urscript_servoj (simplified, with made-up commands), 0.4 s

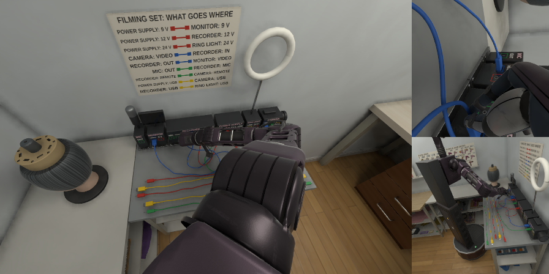R joints -20 58 -9 94 29 -13 -25, 411 -421 59, 44 -47 -77, 75 66 3, 0, tips 14 32 105, 16 45 106, 6 38 54, -8 35 48, -18 35 44. Torso joints 734. Base. Head -59 52. Camera 86 -66 698, 31 -53 -79, -86 -51 0
servoj([-0.3503, 1.0094, -0.1504, 1.6374, 0.5115, -0.2276, -0.4302])
rq_move(255)
set_thumb([0.014, 0.032, 0.105])
set_index([0.016, 0.045, 0.106])
set_middle([0.006, 0.038, 0.054])
set_ring([-0.008, 0.035, 0.048])
set_little([-0.018, 0.035, 0.044])
set_torso([0.734])
set_base([0.000, 0.000, 0.0000])
set_head([-1.0384, 0.9083])

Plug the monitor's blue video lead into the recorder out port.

servoj([-0.2959, 1.0440, -0.2141, 1.5806, 0.5512, -0.1861, -0.4323])
set_thumb([0.014, 0.049, 0.099])
set_index([0.017, 0.027, 0.098])
set_middle([0.006, 0.038, 0.053])
set_ring([-0.009, 0.035, 0.048])
set_little([-0.018, 0.035, 0.043])
set_base([0.000, 0.000, -0.0001])
